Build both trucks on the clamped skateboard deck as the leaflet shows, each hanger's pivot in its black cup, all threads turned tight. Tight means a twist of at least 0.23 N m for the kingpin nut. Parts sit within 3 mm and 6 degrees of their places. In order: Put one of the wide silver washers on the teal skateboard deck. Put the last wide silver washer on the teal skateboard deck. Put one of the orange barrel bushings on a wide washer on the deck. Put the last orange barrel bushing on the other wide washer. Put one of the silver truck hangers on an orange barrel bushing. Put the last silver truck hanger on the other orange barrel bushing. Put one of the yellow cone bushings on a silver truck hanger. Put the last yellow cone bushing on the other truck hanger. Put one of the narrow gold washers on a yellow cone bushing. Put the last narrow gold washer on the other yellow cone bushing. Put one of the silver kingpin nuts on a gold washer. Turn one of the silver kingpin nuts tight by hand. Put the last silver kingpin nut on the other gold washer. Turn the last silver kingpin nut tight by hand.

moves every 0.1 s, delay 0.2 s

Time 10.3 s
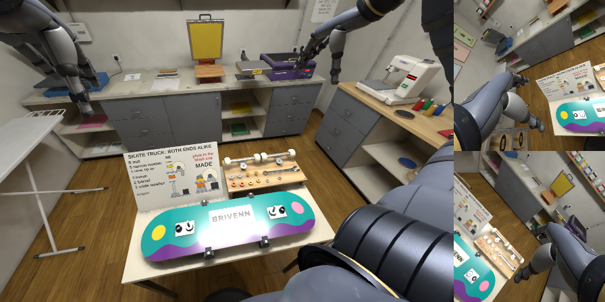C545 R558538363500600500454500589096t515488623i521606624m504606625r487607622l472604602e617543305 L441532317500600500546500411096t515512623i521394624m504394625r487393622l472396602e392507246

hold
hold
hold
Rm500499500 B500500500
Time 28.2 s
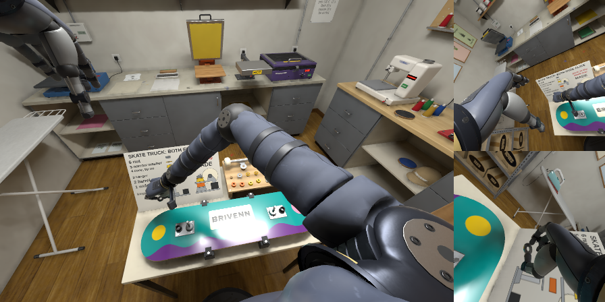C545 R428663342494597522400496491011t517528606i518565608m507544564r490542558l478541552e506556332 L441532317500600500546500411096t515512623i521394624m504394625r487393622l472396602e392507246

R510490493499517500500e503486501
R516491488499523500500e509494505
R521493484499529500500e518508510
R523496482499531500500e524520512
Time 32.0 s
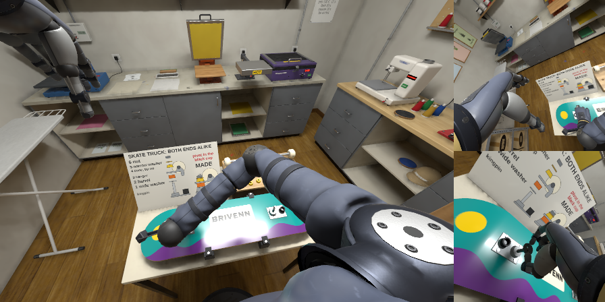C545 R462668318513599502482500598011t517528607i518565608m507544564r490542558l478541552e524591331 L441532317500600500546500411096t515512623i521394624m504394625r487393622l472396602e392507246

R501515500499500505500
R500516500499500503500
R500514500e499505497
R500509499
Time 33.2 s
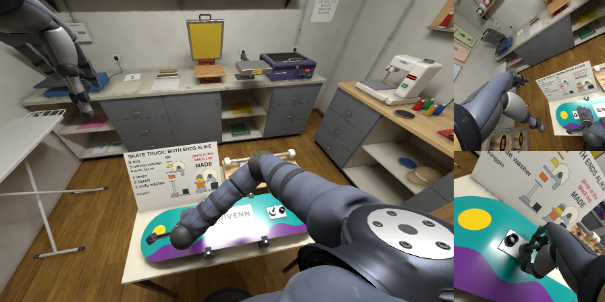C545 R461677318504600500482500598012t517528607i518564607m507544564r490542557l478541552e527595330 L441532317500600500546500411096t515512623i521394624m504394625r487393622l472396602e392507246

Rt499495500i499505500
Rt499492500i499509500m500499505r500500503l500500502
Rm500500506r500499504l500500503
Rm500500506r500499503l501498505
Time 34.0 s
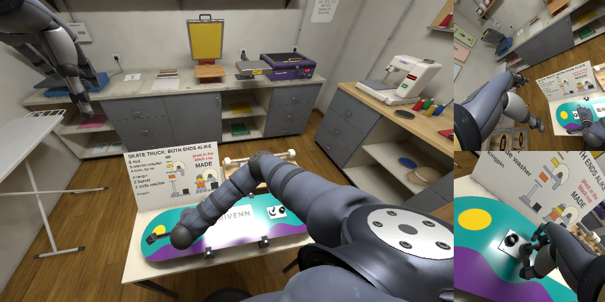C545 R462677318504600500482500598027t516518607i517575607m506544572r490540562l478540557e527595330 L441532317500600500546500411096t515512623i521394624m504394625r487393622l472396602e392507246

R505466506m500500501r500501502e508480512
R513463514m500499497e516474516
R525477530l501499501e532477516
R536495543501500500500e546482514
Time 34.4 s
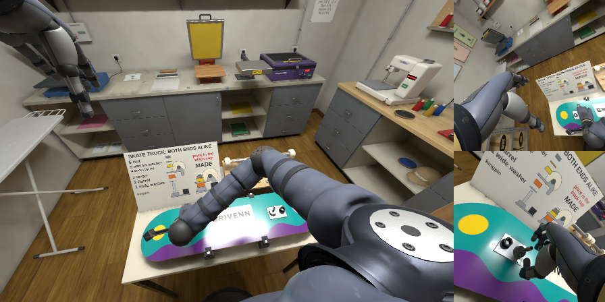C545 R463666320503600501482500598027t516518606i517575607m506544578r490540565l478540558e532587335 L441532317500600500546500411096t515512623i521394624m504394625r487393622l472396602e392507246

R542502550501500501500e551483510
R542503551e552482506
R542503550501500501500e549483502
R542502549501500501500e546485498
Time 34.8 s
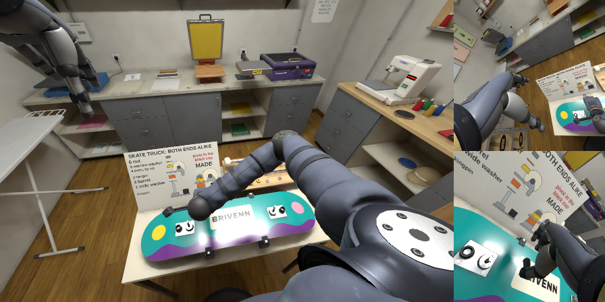C545 R478663338503600502482499598027t516518606i517575607m506543575r490540566l479539559e552579339 L441532317500600500546500411096t515512623i521394624m504394625r487393622l472396602e392507246

R541502549501500501500e542485496
R541502550e537486494
R541504549501500501500e532489493
R541506549e526492493
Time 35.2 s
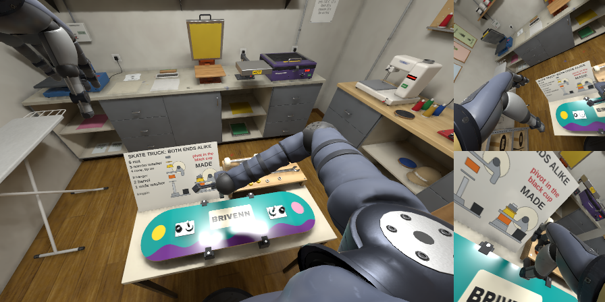C545 R497664361501600503482498598027t516518606i517575607m506543575r490540566l479539559e571573338 L441532317500600500546500411096t515512623i521394624m504394625r487393622l472396602e392507246

R538513545501500501500e517499494
R532519538e510503495
R520521523500500501500e500509498
R509519511e496510499
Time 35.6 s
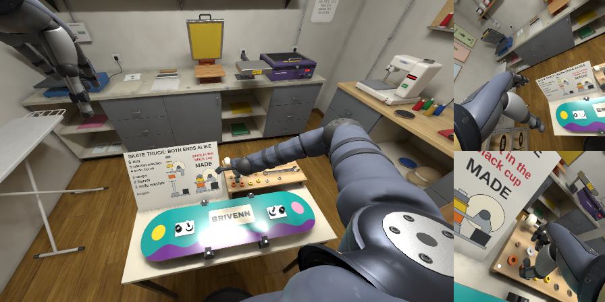C545 R513669381500600503482497598027t516518606i517575607m506543575r490540566l479539559e578571335 L441532317500600500546500411096t515512623i521394624m504394625r487393622l472396602e392507246

R503513503e495509500
R501507501
hold
hold
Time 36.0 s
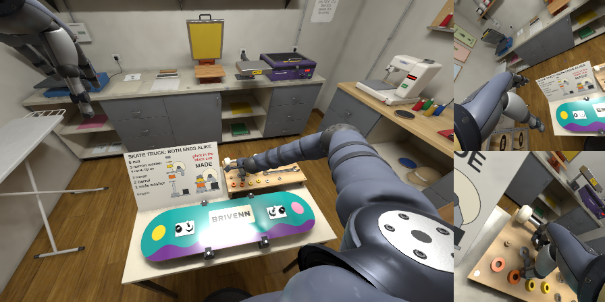C545 R518676386500600503482497598027t516518606i517575607m506543575r490540566l479539559e577575335 L441533317500600500546500411096t515512623i521394624m504394625r487393622l472396602e392507246

hold
hold
hold
R499504499t500505500i500495500
R499509499501500500500
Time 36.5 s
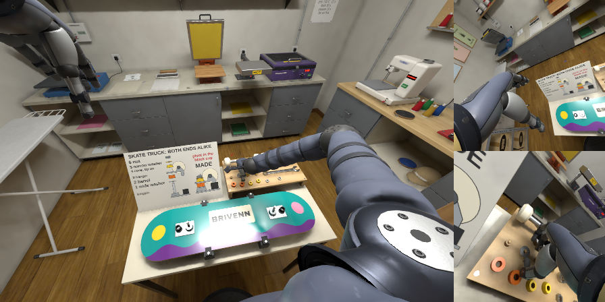C545 R518676386499600503482497598027t516518606i517575607m506543575r490540566l479539559e577575335 L441532317500600500546500411096t515512623i521394624m504394625r487393622l472396602e392507246

R500509500i500495500
R501505500t501502500i501495500
R500502500i501495500
Rt501502500i501495500
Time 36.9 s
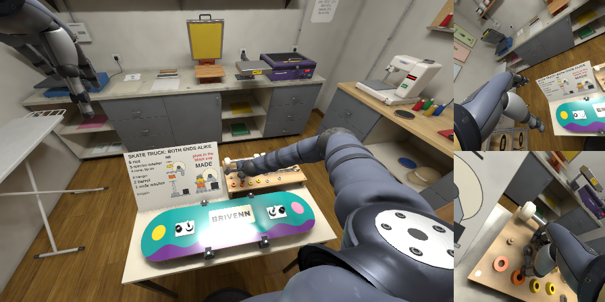C545 R518679386499600504482496598019t516523606i517569607m506543575r490540566l479539559e576577335 L441532317500600500546500411096t515512623i521394624m504394625r487393622l472396602e392507246

Rt500503500i500495500
Rt500504500i500495500
Rt500504500i500495500
Rt500500499i500499499
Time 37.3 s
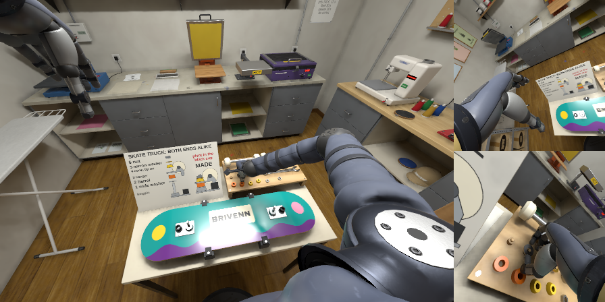C545 R518680386499600504482496598013t517525607i518564608m506543575r490540566l479539559e576577335 L441532317500600500546500411096t515512623i521394624m504394625r487393622l472396602e392507246

Rt501503498i501497498m500501498r500500499l500500499
Ri501496498m501500497r500500497l500500498
R500499500t500504499i501495498m501500497l500500497
R500498500t500504499i501494498m500500497r500500497
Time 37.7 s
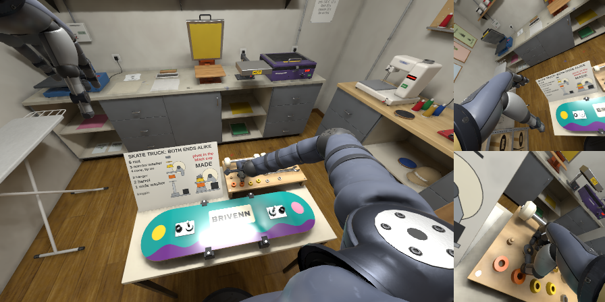C545 R518679386499600504482496598013t518526606i518564608m506544573r490540565l479539558e576577335 L441532317500600500546500411096t515512623i521394624m504394625r487393622l472396602e392507246

R500497500t499505498i501493497m500500497r500500497l501501498
R500496500i501492497m500500497r500500497l501501498
R500493500
R500489499m500500497r500500497l500500498
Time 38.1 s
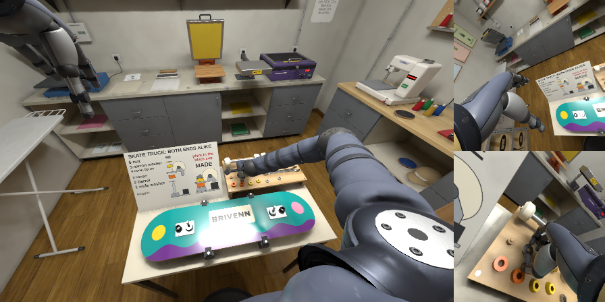C545 R518678386499600504482496598012t517527607i518564608m506543569r490540561l479540555e577577335 L441532317500600500546500411096t515512623i521394624m504394625r487393622l472396602e392507246

R503481495
R508474488m500500497r500501497l500500498e518481497
R518477473
R528484458m500501498l500501498
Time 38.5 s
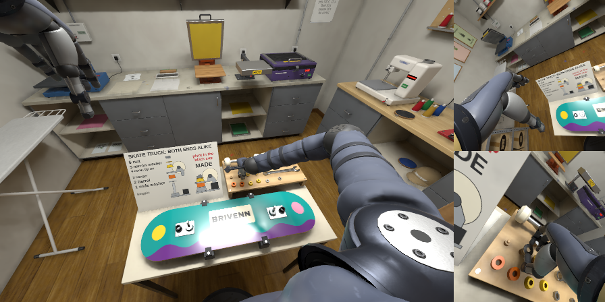C545 R519670383499600504482496598012t517527607i517564609m506543566r490540558l479540553e582571334 L441532317500600500546500411096t515512623i521394624m504394625r487393622l472396602e392507246

R535488450
R536488447m500501498r500501499l500501499e542490471
R536489446e539488469
R535489448
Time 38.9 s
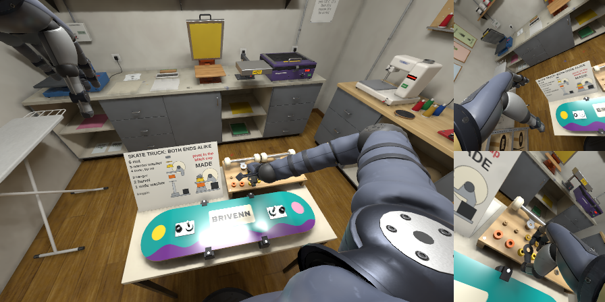C545 R533664363499600505482495598013t517527607i517564609m506544564r490541557l478541551e600567323 L441532317500600500546500411096t515512623i521394624m504394625r487393622l472396602e392507246

R533490450499500500500r499501499
R530491454
R523493465
R515495478
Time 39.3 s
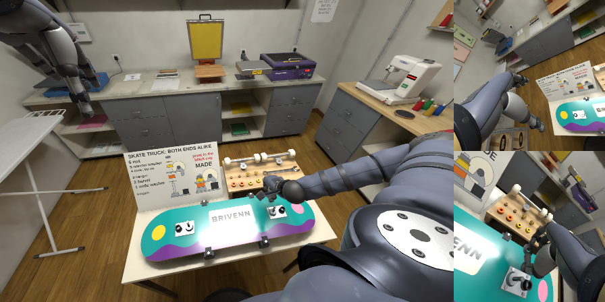C545 R547659342499600504482495598013t517527607i517564609m507545563r490542556l478541551e615562308 L441532317500600500546500411096t515512623i521394624m504394625r487393622l472396602e392507246

R508498488
R503499494
R501500498
hold
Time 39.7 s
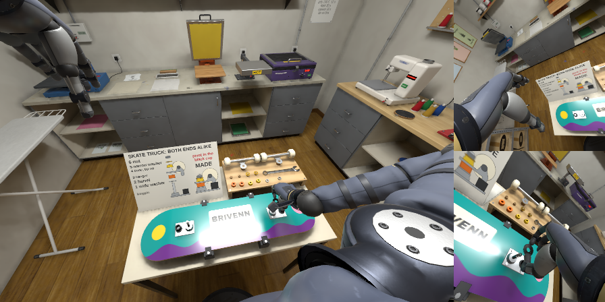C545 R552657335499600504482496598013t517527607i517564609m507545563r490542556l478541551e619559302 L441532317500600500546500411096t515512623i521394624m504394625r487393622l472396602e392507246

hold
R500500500
hold
hold
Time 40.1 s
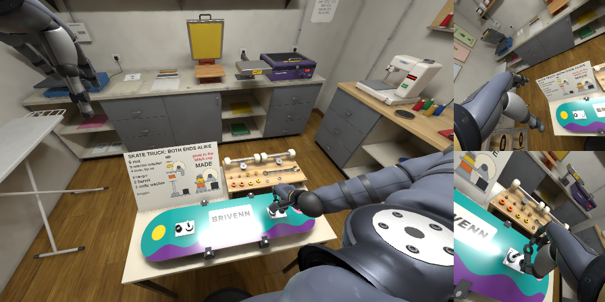C545 R552658335499600504482496598013t517527607i517564609m507545563r490542556l478541551e619559302 L441532317500600500546500411096t515512623i521394624m504394625r487393622l472396602e392507246

R500509499
R500517498
R500517498
R500512499
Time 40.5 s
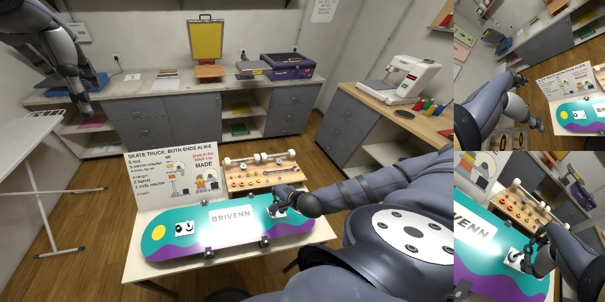C545 R552661334499600504482496598013t517527607i517564609m507545563r490542556l478541551e618561304 L441532317500600500546500411096t515512623i521394624m504394625r487393622l472396602e392507246

R500508500
R500506500
R500505499
R500505500
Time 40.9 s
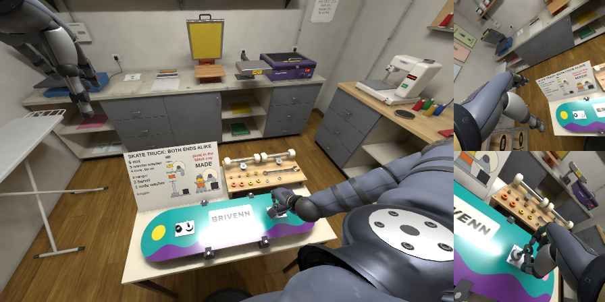C545 R552666334499600504482496598013t517527607i517564609m507545563r490542556l478541551e616563307 L441532317500600500546500411096t515512623i521394624m504394625r487393622l472396602e392507246

R500503500
hold
hold
hold
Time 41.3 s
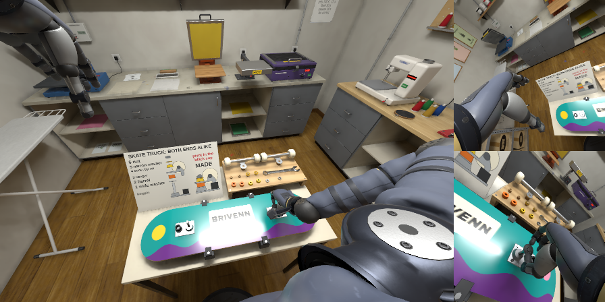C545 R552667334499600504482496598013t517527607i517564609m507545563r490542556l478541551e615564308 L441532317500600500546500411096t515512623i521394624m504394625r487393622l472396602e392507246

R500506500
R500512500
R500518500e493511507
R500520500e493515505
R500517499e493511506
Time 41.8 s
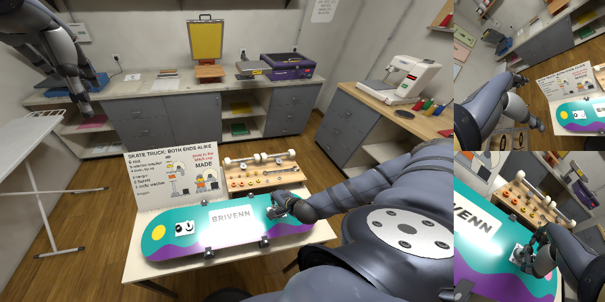C545 R552671334499600504482496598013t517527607i517564609m507545563r490542556l478541551e613567310 L441532317500600500546500411096t515512623i521394624m504394625r487393622l472396602e392507246

R500511500
R499505500t498502498i501494497r500501500
hold
Ri501493496
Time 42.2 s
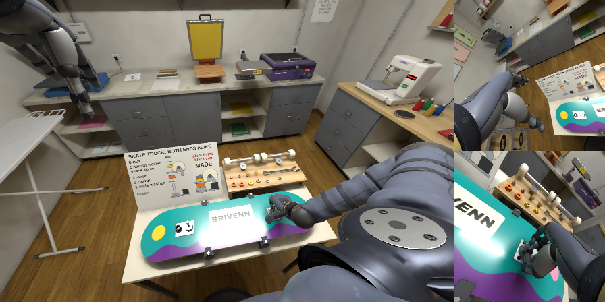C545 R552677334499600504482496598013t517527607i517564609m506545563r490542556l478541551e610571312 L441533317500600500546500411096t515512623i521394624m504394625r487393622l472396602e392507246

R500500500
Rt500502499i501495498
Rt500501500i500498500
Rt500499500i500501501
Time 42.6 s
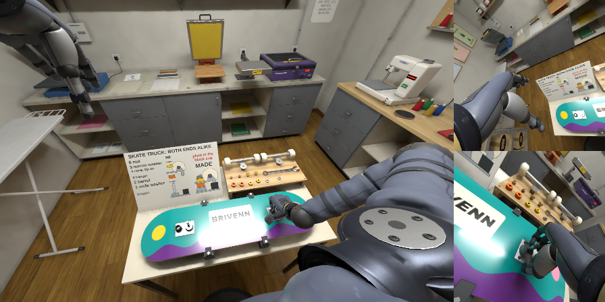C545 R552678334499600504482496598013t516527607i518564608m506545562r490543556l478541551e610571312 L441533317500600500546500411096t515512623i521394624m504394625r487393622l472396602e392507246

Rt500498500i500503500
Rt499496500i499504500
Rt499495500i499505500
Rt500497499i499505499m500499505r500498503l500500503
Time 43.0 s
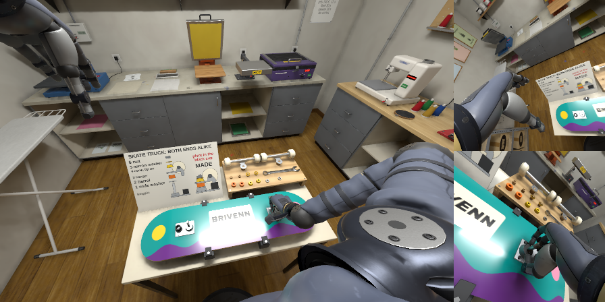C545 R552678334499600504482496598015t516525607i517566609m506545563r490543556l478541551e611570312 L441533317500600500546500411096t515512623i521394624m504394625r487393622l472396602e392507246

Rm500499506r500497504l500499503
Rm500499511r500498507l501498506
Rm500500509l501499503
R499498500m499502508r500499503l500500503
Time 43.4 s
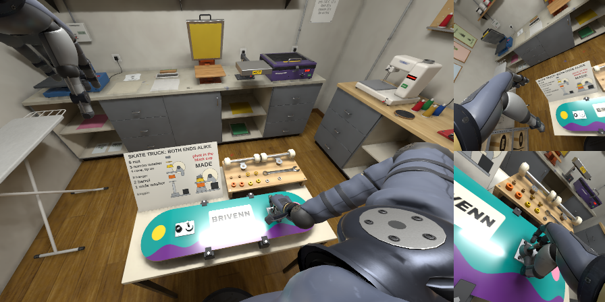C545 R552678334499600504482496598021t516522606i517572608m506544568r490540559l478541554e611571312 L441533317500600500546500411096t515512623i521394624m504394625r487393622l472396602e392507246

R500490500m499501505r500500502l500500502
R500479501m499500500r500500502
R497468503500501500500m500500498
R491464507500502500500m501500498r500500501l501500501
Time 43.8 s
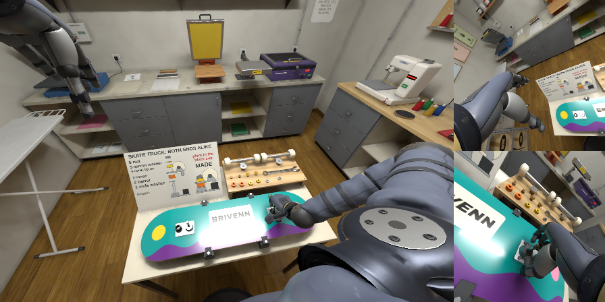C545 R552675334499600504482496598022t516522606i517572608m506544577r490540564l478540558e613568310 L441533317500600500546500411096t515512623i521394624m504394625r487393622l472396602e392507246

R477481520499506500500m501500499r500500501
R463504532499509500500
R455515539499510500500l500499501e455525543
R454516540499511500500
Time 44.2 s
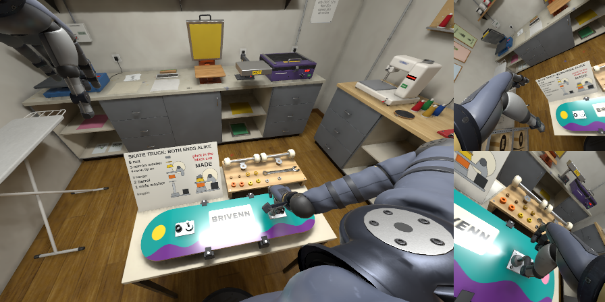C544 R545664341499600503489496599022t516522606i517572608m506544575r490540566l479540559e609569315 L441532317500600500546500411096t515512623i521394624m504394625r487393622l472396602e392507247

R455514540499511500500
R457514536499511500500
R460513533499510500500e451518522
R464512530499509500500e453514518
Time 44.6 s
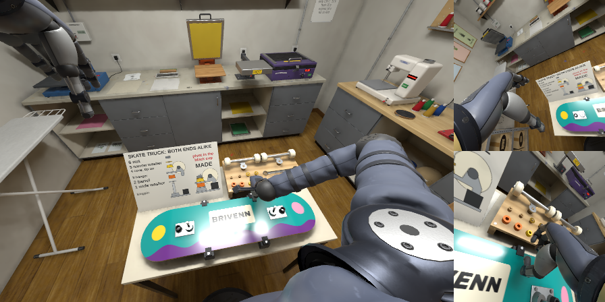C545 R526671357499600501505499600022t516522606i517572608m506544575r490540566l479539560e588578328 L441533317500600500546500411096t515512623i521394624m504394625r487393622l472396602e392507245

R472508524500506500500
R482505516500503500500
R491503509
R496501504
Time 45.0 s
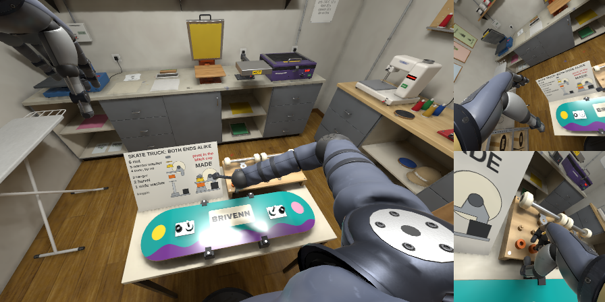C545 R511676369500600500516500599022t516522606i517572608m506544575r490540566l479539560e573583334 L441532317500600500546500411096t515512623i521394624m504394625r487393622l472396602e392507246

R499500501
hold
hold
hold
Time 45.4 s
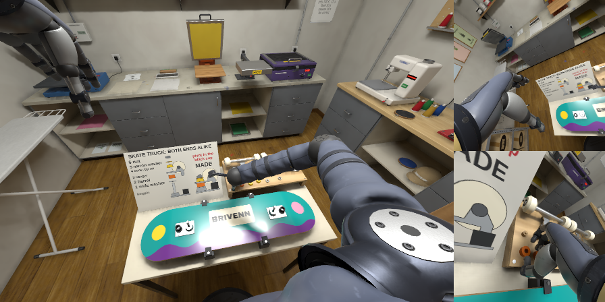C545 R509677371500600500517500599022t516522606i517572608m506544575r490540566l479539560e571583335 L441532317500600500546500411096t515512623i521394624m504394625r487393622l472396602e392507246

hold
hold
hold
hold
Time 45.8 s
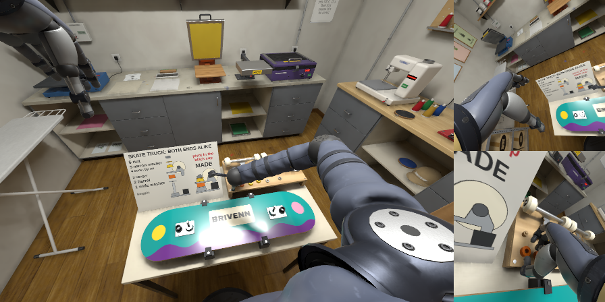C545 R509677371500600500517500599022t516522606i517572608m506544575r490540566l479539560e572583334 L441532317500600500546500411096t515512623i521394624m504394625r487393622l472396602e392507246

R501508500t501504500i501496500
R501515500500501499500t501505500i501495500
R500514499i501495500
R499508499i500495500
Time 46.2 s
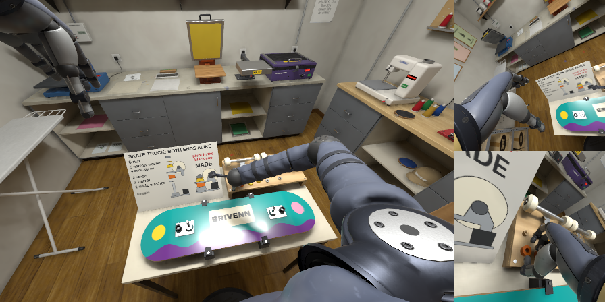C545 R510680371500600500517500598017t517525606i517569608m506544575r490540566l479539560e570585334 L441532317500600500546500411096t515512623i521394624m504394625r487393622l472396602e392507246

R500503500t500501500i500495500
Rt500502500i500495500
Rt501503500i501495500
Rt500500499i500499499m500500499
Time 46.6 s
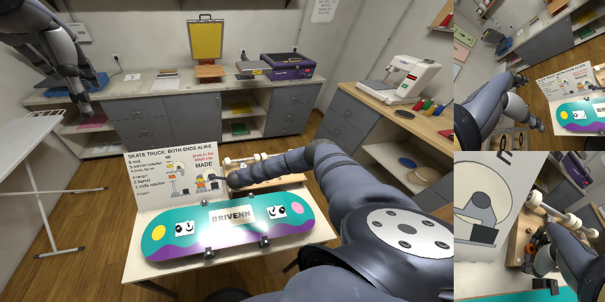C545 R510682371500600500518500598012t517527606i518563608m506544575r490540566l479539560e569586334 L441532317500600500546500411096t515512623i521394624m504394625r487393622l472396602e392507246

Rt500502499i500497498m500500497r500501498l500501498
Rt500504498i501496497r500500497l501500497
R500496500m500500497r500500497l501501497
R499490499t500504498i501495498m500500497r500500497l501501497
R497480497500499501500m500500497r500500497
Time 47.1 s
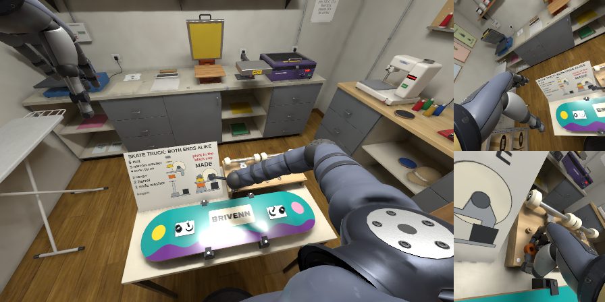C545 R510682371500600500518500598010t517529606i518563608m507544572r490540564l479539558e570586334 L441532317500600500546500411096t515512623i521394624m504394625r487393622l472396602e392507246

R493474492500497500500m500500497r500500497l500500498e505486504
R480477478500495500500m500500497r500500497l500500498e496490505
R467482464500493500500e486500504
R460486457500492500500m500500497r500501497l500501498e478505504
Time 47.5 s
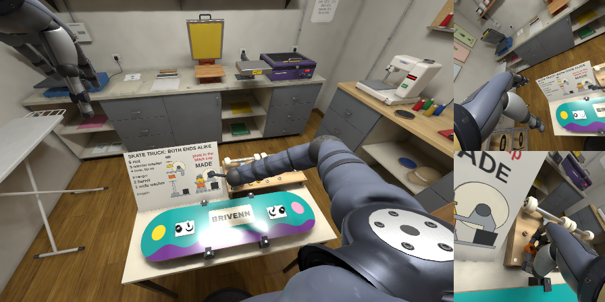C545 R507673368500600500515500599010t517529606i518563608m507544568r490540560l479540555e571582335 L441532317500600500546500411096t515512623i521394624m504394625r487393622l472396602e392507246

R459487455500492500500e473506504
R459487455500492500500i501494498m500500497l500501498e468506504
R459487455500491500500e465508502
R459487455500491500500m500501498r500501499l500501499e462509500
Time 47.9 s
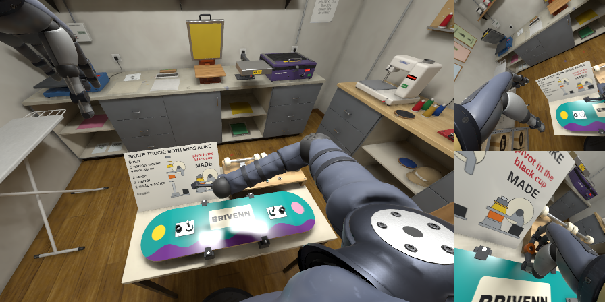C545 R490667349500600500503500600010t517529606i518563608m507544565r490541557l478541552e560584337 L441532317500600500546500411096t515512623i521394624m504394625r487393622l472396602e392507246

R459487455500491500500e459508498
R461488457499492500500e459507496
R465489461499493500500r500501499e462507494
R474492471500495500500e470505494
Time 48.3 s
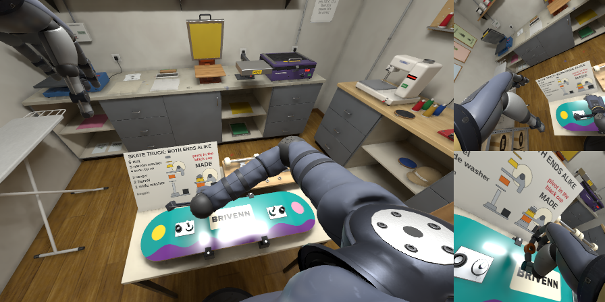C545 R472661330500600501489499599010t517529606i518563608m507545563r490542556l478542551e542588336 L441532317500600500546500411096t515512623i521394624m504394625r487393622l472396602e392507246

R483495482500497500500
R491497490
R496499495
hold
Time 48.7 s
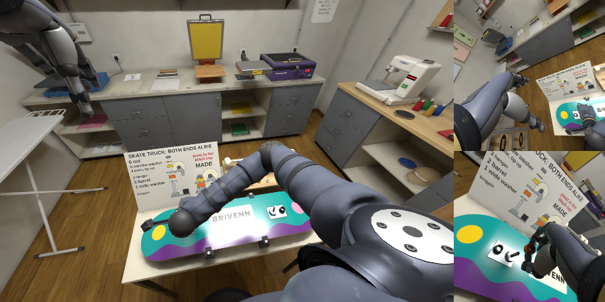C545 R462658319500600500483500599010t517529606i518563608m507545563r490543556l478542551e533589334 L441532317500600500546500411096t515512623i521394624m504394625r487393622l472396602e392507246

R500500500
hold
hold
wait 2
R501509500
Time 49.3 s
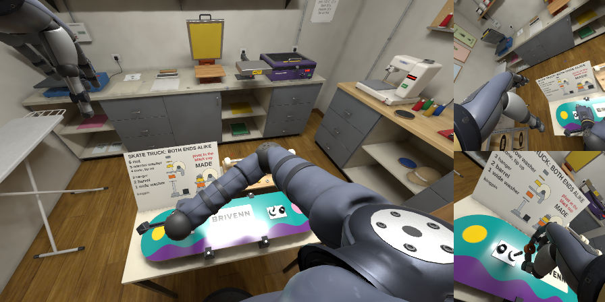C545 R461658318500600500483500599010t517529606i518563608m507545563r490543556l478542551e532590334 L441532317500600500546500411096t515512623i521394624m504394625r487393622l472396602e392507246

R501517499
R501517499
R500512500
R500509500
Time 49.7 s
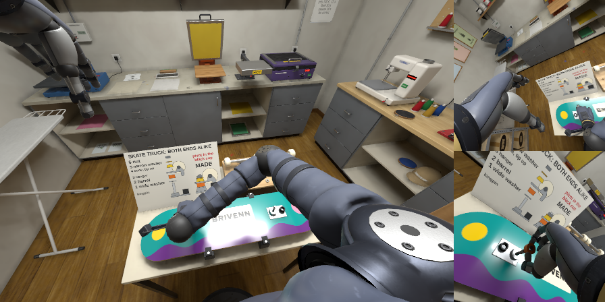C545 R461663318500600500483500599010t517529606i518563608m507545563r490543556l478542551e532592332 L441532317500600500546500411096t515512623i521394624m504394625r487393622l472396602e392507246

R500506499
R500505500
R500506500
R500509500e498501499
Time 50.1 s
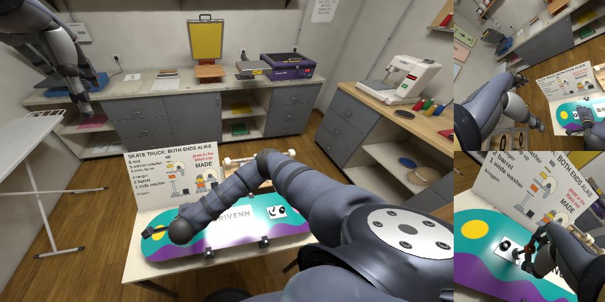C545 R461666318500600500483500599010t517529606i518563608m507545563r490543556l478542551e532594332 L441532317500600500546500411096t515512623i521394624m504394625r487393622l472396602e392507246

R500512500
R500516500
R500518499
R500516500
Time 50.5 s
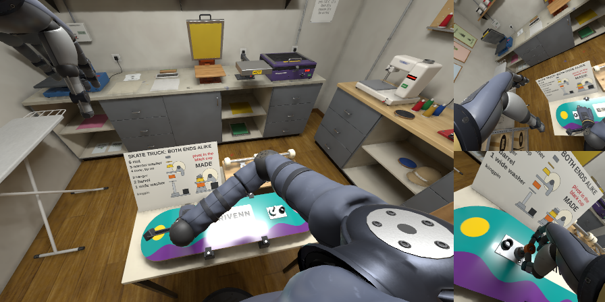C545 R461672318500600500483500599010t517529606i518563608m507545563r490543556l478542551e532596330 L441532317500600500546500411096t515512623i521394624m504394625r487393622l472396602e392507246

R500511500
R500506500
hold
R500500500
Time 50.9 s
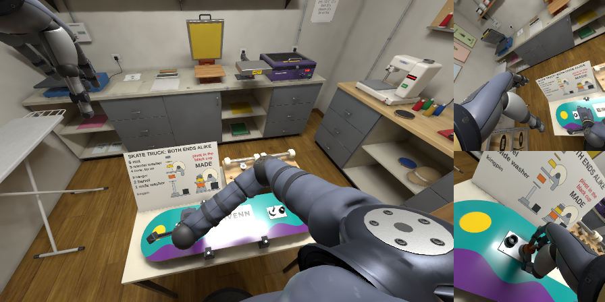C545 R461677318500600500483500599010t517529606i518563608m507545562r490543556l478542551e531599329 L441532317500600500546500411096t515512623i521394624m504394625r487393622l472396602e392507246

hold
Rt500502499i500495498
R500499500t500501500i500498500
Rt500499500i500501500
R500499500t500498500i500502500
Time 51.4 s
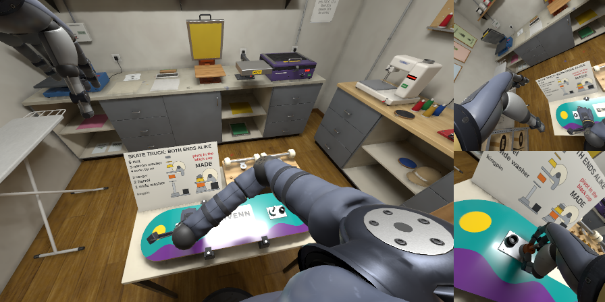C545 R461677318500600500483500599010t517529607i518563608m507545562r490543556l478542551e532599329 L441532317500600500546500411096t515512623i521394624m504394625r487393622l472396602e392507246

R500497500t500496500i500503499
R500487500t500495501i500504499e499492505
R501477501t499495500i499506500m500498504r500500503l501498503e501487508
R507470507500498499500i499505500m500499505r500499504l500499503e510482512
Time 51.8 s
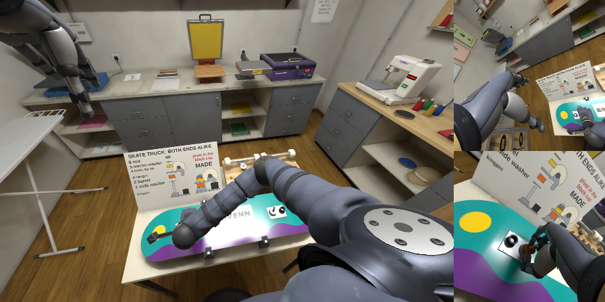C545 R461676318500600500483500599015t517526607i518566608m507545563r490543556l478542551e532597330 L441532317500600500546500411096t515512623i521394624m504394625r487393622l472396602e392507246

R516470515500497499500m500499509r500498507l500499504e522479515
R531485528500495500500r500499504l500499502e539478516
R543503538500493500500m500500506r500500504l501498504e553479513
R548511543500492500500r500500502l501499504e559481507
